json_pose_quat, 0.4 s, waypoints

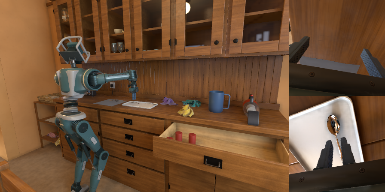R 532 -249 240, 0 0 -100, 100 0 0, 18. L 426 300 304, 1 -1 -100, 100 4 1, 110. Base. Camera -770 -1289 599, 80 56 -20, 57 -82 -3
{"right": {"position": [0.532, -0.249, 0.240], "rotation": [0.000, -0.708, -0.706, -0.003], "gripper": 0.018}, "left": {"position": [0.426, 0.300, 0.304], "rotation": [0.005, 0.694, 0.719, 0.000], "gripper": 0.110}, "base": [0.000, 0.000, 0.000]}

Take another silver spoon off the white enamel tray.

{"right": {"position": [0.533, -0.261, 0.229], "rotation": [0.000, -0.708, -0.706, -0.002]}, "base": [0.000, -0.001, 0.000]}
